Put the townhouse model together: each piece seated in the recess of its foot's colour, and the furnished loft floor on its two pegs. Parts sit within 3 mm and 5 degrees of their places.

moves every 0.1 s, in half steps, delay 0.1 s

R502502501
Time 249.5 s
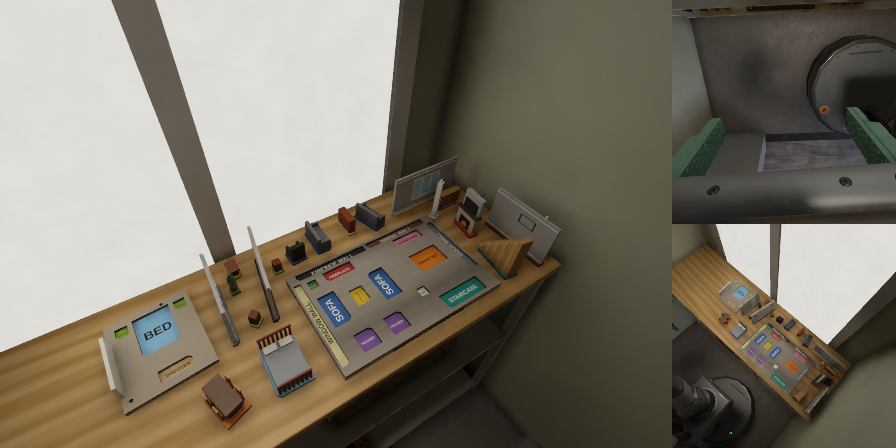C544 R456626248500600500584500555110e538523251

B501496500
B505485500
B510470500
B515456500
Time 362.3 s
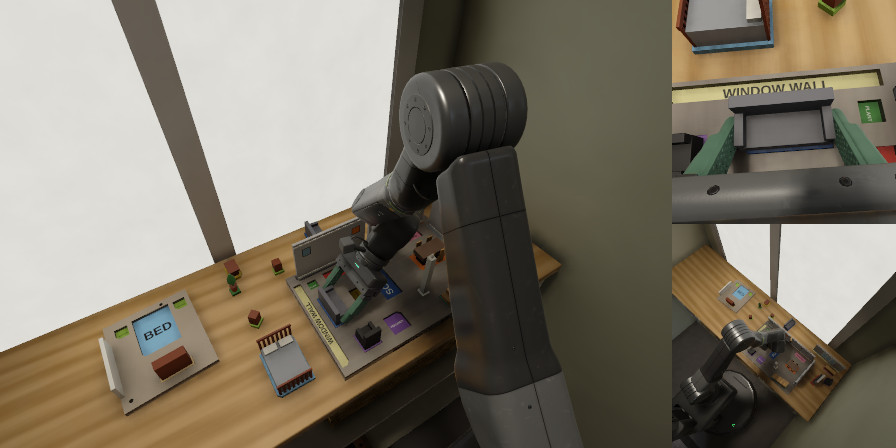C544 R496675363443575466449501586079e532549339

hold
hold
hold
hold
R500472500
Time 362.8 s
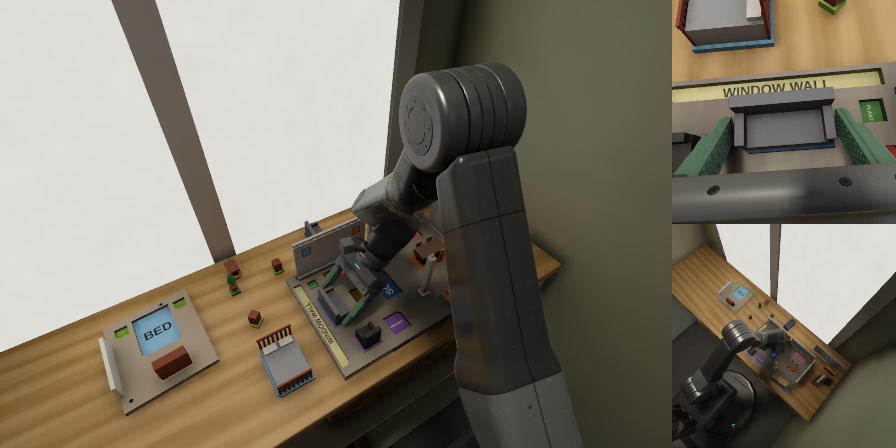C544 R496676363443575466449501586090e532549339

R500442500
R494408503504500497500
R487388511505500491460
R470388527511500479460
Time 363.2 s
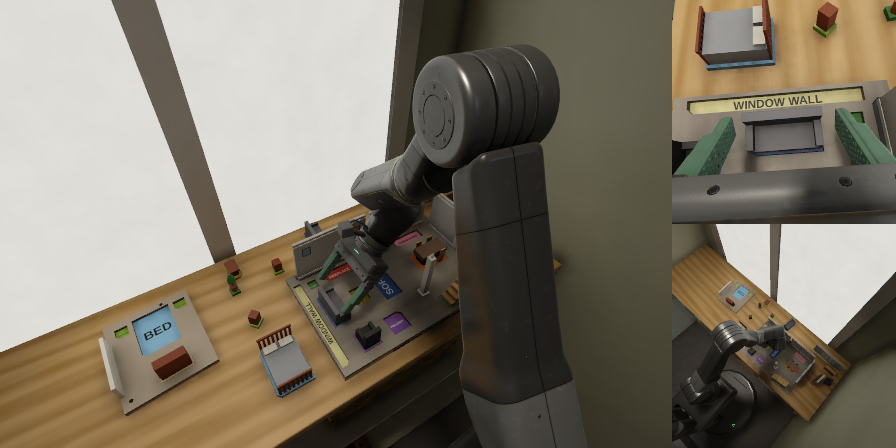C544 R495661364444576467449500586090e534542331

R454404543520500467460
R441422555524500459500
R437434562527502453470
R433444566528502452500
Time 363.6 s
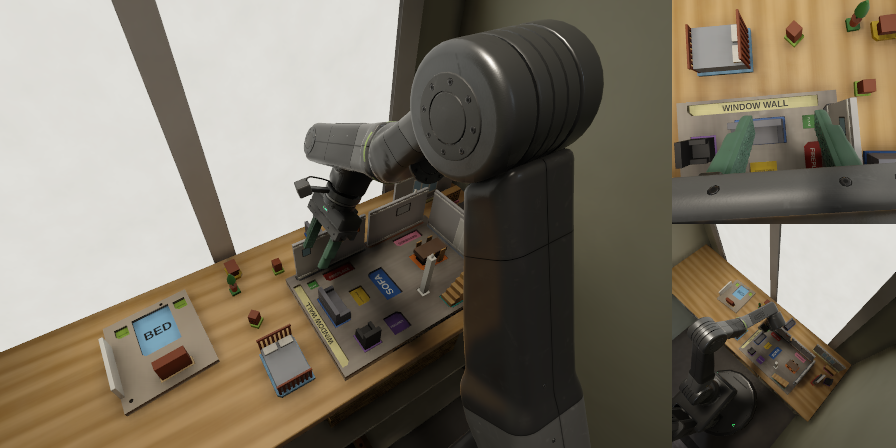C544 R485641374466592479449501586049e530533315

R433448566530502453500
R438454565529502454500
R443464560525502457500
R452500551522502464500
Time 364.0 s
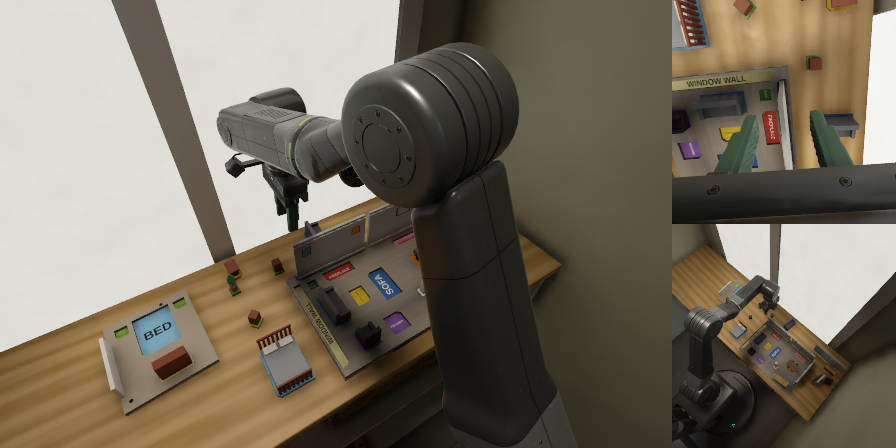C544 R471630388499600499451500587046e517536313

R463542539517500473500
R477588526510500481500
R486618518508500486500
R492632511505500491500
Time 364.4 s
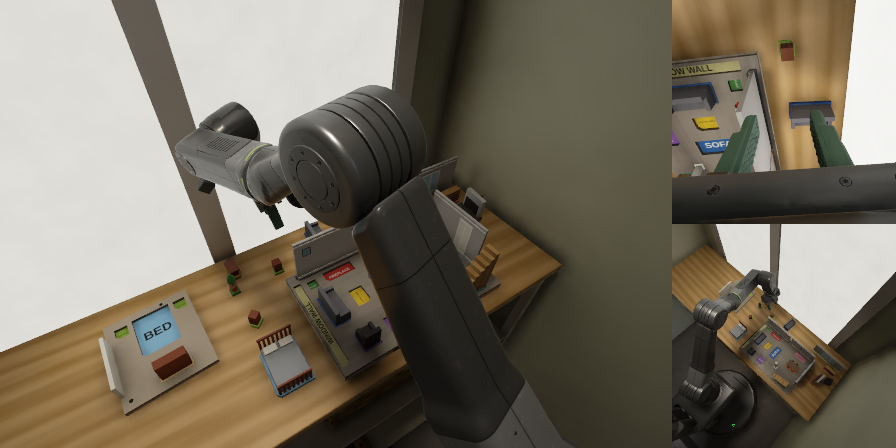C544 R464641396518598510451500587046e503547319

R495626504505500496500
R500602500
R501570498
R503536499
